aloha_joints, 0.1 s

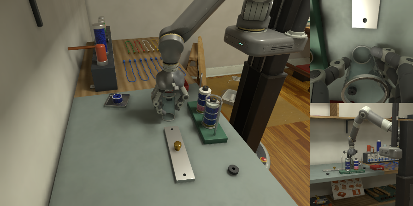R joints -53 53 -36 99 30 51 -11, 566 250 62, 0 0 -100, 99 -12 0, 53, tips 0 -37 175, 30 28 177, 0 40 179, -30 29 177. Torso joints 869. Base. Camera 781 907 548, -19 -81 -56, -97 23 -1
[-0.930, 0.920, -0.634, 1.722, 0.520, 0.888, -0.197, 0.35, 0.000, -0.037, 0.175, 0.030, 0.028, 0.177, 0.000, 0.040, 0.179, -0.030, 0.029, 0.177, 0.869, 0.000, 0.000, 0.000]

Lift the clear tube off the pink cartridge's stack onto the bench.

[-0.930, 0.920, -0.634, 1.724, 0.522, 0.885, -0.197, 0.25, 0.000, -0.028, 0.173, 0.030, 0.027, 0.176, 0.000, 0.027, 0.177, -0.030, 0.028, 0.176, 0.869, 0.000, 0.000, 0.000]
